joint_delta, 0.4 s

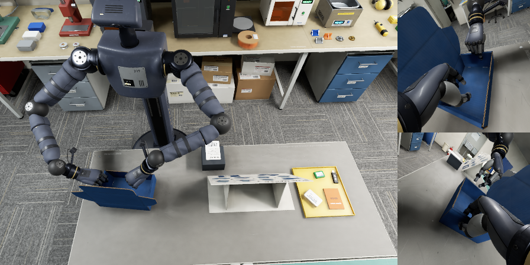R joints 52 47 -74 83 119 -53 -79, 501 -147 58, 0 25 -97, 1 97 25, 2, tips 14 36 123, 15 62 124, 7 44 63, -10 43 56, -22 42 51. L joints 68 38 -86 99 78 -42 7, 509 31 123, -13 -16 -98, -58 81 -5, 12, tips 15 -27 124, 15 -66 125, 6 -43 73, -10 -40 64, -21 -39 59. Torso joints 749. Base. Camera 934 360 1186, -56 -4 -83, -7 100 0

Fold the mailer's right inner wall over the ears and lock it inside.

R498499501497502500498498t507524490i505476490m500500500r500500500l500500500 L458431532526251406999499t500500500i500500500m500500502r500500502l500500500
